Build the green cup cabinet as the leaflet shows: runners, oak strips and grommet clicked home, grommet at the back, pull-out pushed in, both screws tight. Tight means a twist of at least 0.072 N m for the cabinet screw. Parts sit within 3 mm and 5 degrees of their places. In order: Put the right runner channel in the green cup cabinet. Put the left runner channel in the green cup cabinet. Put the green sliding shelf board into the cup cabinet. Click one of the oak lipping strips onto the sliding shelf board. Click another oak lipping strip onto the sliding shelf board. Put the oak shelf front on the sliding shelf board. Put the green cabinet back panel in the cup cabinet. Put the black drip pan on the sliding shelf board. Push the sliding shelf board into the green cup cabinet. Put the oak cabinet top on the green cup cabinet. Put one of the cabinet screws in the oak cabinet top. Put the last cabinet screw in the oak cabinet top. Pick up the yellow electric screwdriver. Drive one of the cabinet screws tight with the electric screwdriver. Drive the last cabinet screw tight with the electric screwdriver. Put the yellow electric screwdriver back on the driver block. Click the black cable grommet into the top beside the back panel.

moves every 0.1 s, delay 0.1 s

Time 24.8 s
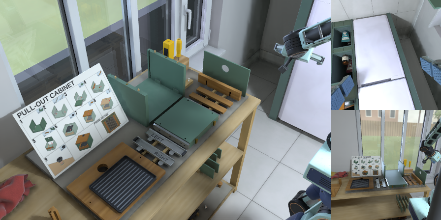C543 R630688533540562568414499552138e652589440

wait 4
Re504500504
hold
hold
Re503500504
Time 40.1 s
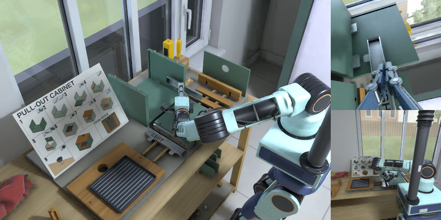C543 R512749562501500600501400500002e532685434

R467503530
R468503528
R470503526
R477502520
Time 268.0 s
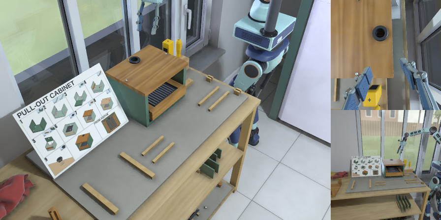C543 R475696607482593467411498545065e564615669

hold
hold
hold
hold
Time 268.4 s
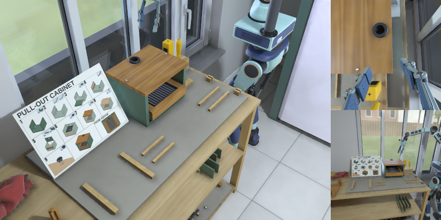C543 R476696609482593467411499545065e565614670

hold
R500500500
hold
hold
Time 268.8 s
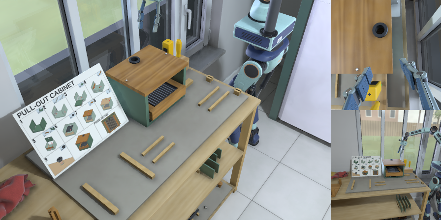C543 R476696609482593467411499545065e565614670

hold
hold
hold
hold
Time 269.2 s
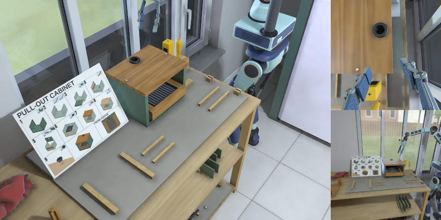C543 R476696609482593467411499545065e565614670

done
